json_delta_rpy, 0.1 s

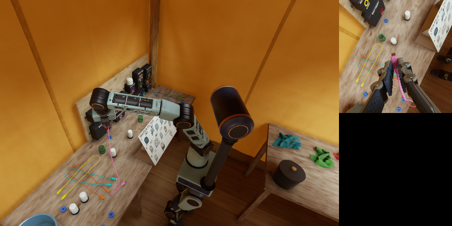R 510 223 554, 26 -31 -92, -77 -64 0, 12. Base. Camera -4 734 1271, 25 -70 -67, -91 -41 9

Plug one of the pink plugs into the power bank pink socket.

{"arm": {"position": {"x": 5.8, "y": -16.0, "z": 11.1}, "rotation": {"roll": 0.4, "pitch": 0.3, "yaw": 0.9}, "grip": 0.00}}
